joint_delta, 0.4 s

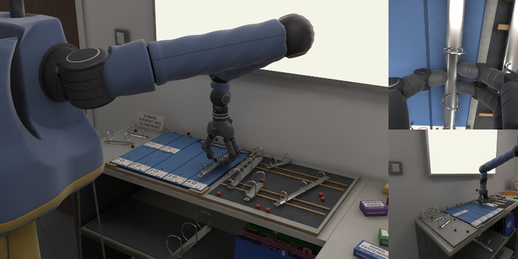R joints 104 45 -124 115 -65 -1 -113, 670 -276 823, 0 -1 -100, -1 -100 1, 13, tips 0 -20 159, 15 15 160, -15 15 160. Torso joints 686. Base. Camera -736 -1113 1599, 77 52 -36, 56 -83 -1

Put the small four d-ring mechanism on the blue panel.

R490504510502494495500487t500503499i500498499m500498499 T501 B500500500
